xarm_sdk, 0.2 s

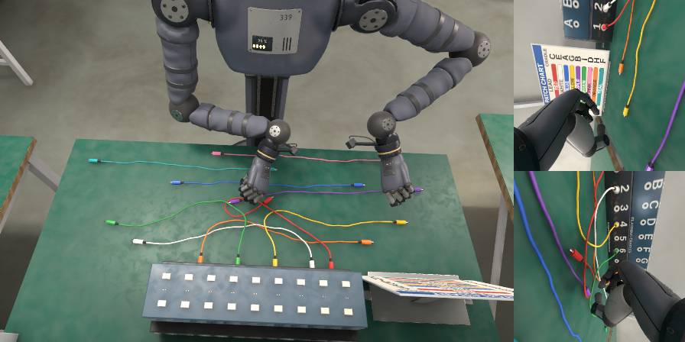R 362 -74 843, 13 -69 -72, 98 21 -3, 2, tips 17 34 106, 18 59 107, 7 43 74, -10 40 66, -21 39 59. L 386 389 908, 20 66 -72, -96 28 0, 9, tips 18 -30 106, 17 -65 108, 7 -43 74, -10 -41 66, -21 -39 60. Base. Camera 791 -37 1760, -49 1 -87, -2 100 2
right.set_servo_cartesian([362.0, -74.2, 843.2, -177.7, 44.3, 103.7])
right.set_gripper_position(17)
right.move_thumb(17.4, 34.5, 106.1)
right.move_index(18.2, 59.4, 107.5)
right.move_middle(6.7, 43.5, 73.5)
right.move_ring(-9.6, 40.1, 65.6)
right.move_little(-20.9, 39.3, 59.5)
left.set_servo_cartesian([386.2, 389.0, 908.4, -179.9, 43.9, -106.4])
left.set_gripper_position(83)
left.move_thumb(18.0, -29.6, 106.4)
left.move_index(17.4, -64.8, 108.2)
left.move_middle(6.7, -43.2, 73.7)
left.move_ring(-9.8, -40.7, 66.0)
left.move_little(-21.1, -38.9, 59.6)
base.move(0.0, 0.0, 0.0)

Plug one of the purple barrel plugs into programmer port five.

right.set_servo_cartesian([363.6, -59.0, 815.1, -176.7, 44.1, 107.4])
right.set_gripper_position(0)
right.move_thumb(17.4, 34.5, 105.1)
right.move_index(18.2, 58.4, 107.5)
right.move_middle(6.7, 43.5, 74.6)
right.move_ring(-10.6, 40.1, 65.6)
right.move_little(-20.9, 38.3, 59.5)
left.set_servo_cartesian([386.2, 388.7, 908.4, -180.0, 43.9, -106.5])
left.move_thumb(18.5, -30.0, 106.7)
left.move_index(17.1, -63.8, 108.1)
left.move_middle(6.7, -43.2, 73.8)
left.move_little(-20.8, -38.9, 59.7)
base.move(-0.1, 0.0, 0.0)
